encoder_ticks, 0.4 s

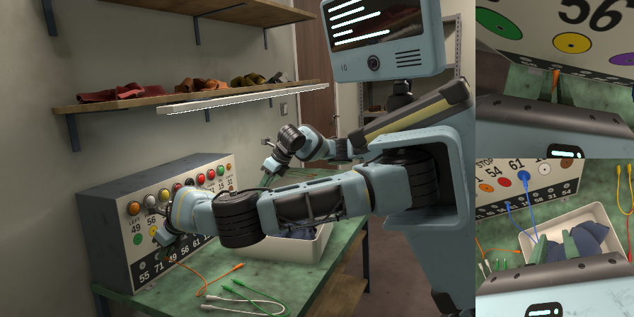R joints 100 18 -67 107 44 -103 73, 559 -48 212, 58 1 -82, -1 -100 -1, 30. L joints 107 39 -92 70 65 -53 40, 724 309 85, 56 0 -83, 0 -100 -1, 11. Torso joints 418. Base. Camera -34 953 560, 56 -80 -20, -83 -55 -10
3183,2258,1289,3261,2552,874,2877,30,3263,2495,1001,2846,2782,1447,2501,11,418,0,0,2048

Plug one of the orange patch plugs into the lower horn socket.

3183,2258,1289,3256,2551,877,2875,30,3259,2471,1008,2798,2795,1458,2473,0,419,0,0,2048
